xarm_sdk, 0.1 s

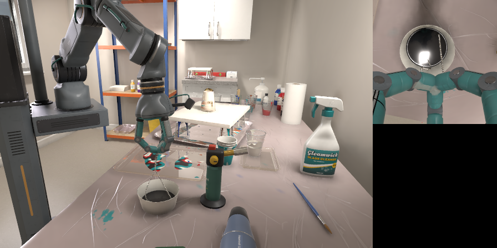R 167 -657 156, 2 -13 -99, -78 -62 7, 0, tips 0 -6 134, 6 4 134, -7 4 135. Camera -75 -1163 401, 51 81 -29, 84 -54 1
arm.set_servo_cartesian([166.6, -656.6, 156.4, 176.2, -6.8, -51.1])
arm.set_gripper_position(0)
arm.move_thumb(0.0, -6.1, 133.9)
arm.move_index(5.7, 3.8, 134.3)
arm.move_middle(-6.7, 4.0, 134.5)

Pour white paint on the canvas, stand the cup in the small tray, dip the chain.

arm.set_servo_cartesian([164.1, -655.8, 116.3, 176.1, -6.9, -51.1])
arm.move_thumb(0.0, 0.8, 128.6)
arm.move_index(-4.0, -1.6, 126.9)
arm.move_middle(3.1, -2.4, 126.9)
